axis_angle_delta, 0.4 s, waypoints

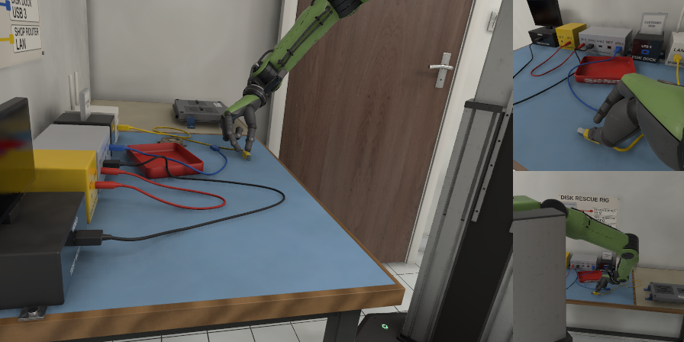R 276 -532 29, 29 49 -82, 86 -51 -1, 2, tips 15 34 124, 16 59 125, 6 44 75, -10 40 66. Base. Camera 970 -15 268, -78 -53 -33, -58 81 10

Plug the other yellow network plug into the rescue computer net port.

position: -0.2 0.0 -0.4; rotation: -0.69 -0.20 -0.69 0.9; gripper: 0.2; thumb: -0.1 -0.1 0.0; index: 0.0 0.0 0.0; middle: 0.0 0.0 0.0; ring: 0.0 0.0 -0.1
base: 0.0 0.0 0.0
